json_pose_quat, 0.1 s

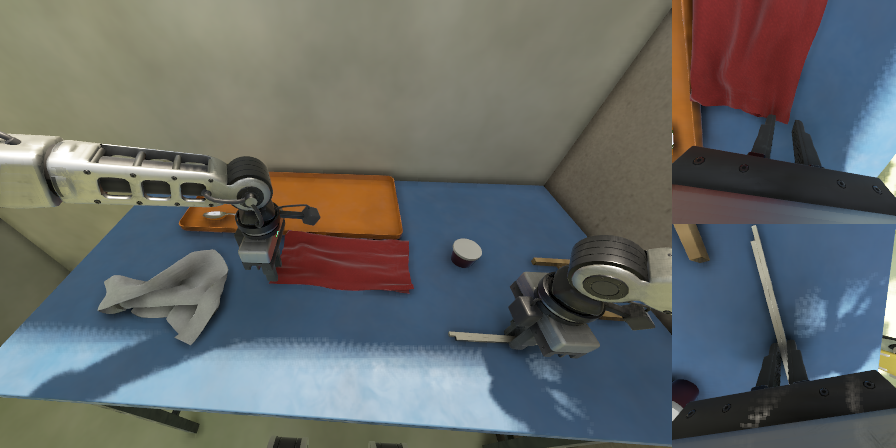R 306 -304 14, 0 0 -100, -100 1 0, 11. L 411 141 43, 0 0 -100, -100 1 0, 24. Base. Camera 121 4 467, 70 3 -71, 4 -100 0
{"right": {"position": [0.306, -0.304, 0.014], "rotation": [0.001, 0.702, -0.712, -0.001], "gripper": 0.011}, "left": {"position": [0.411, 0.141, 0.043], "rotation": [0.002, 0.702, -0.712, 0.000], "gripper": 0.024}, "base": [0.000, 0.000, 0.000]}

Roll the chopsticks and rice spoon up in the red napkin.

{"right": {"position": [0.306, -0.304, 0.016], "gripper": 0.022}, "left": {"gripper": 0.020}}
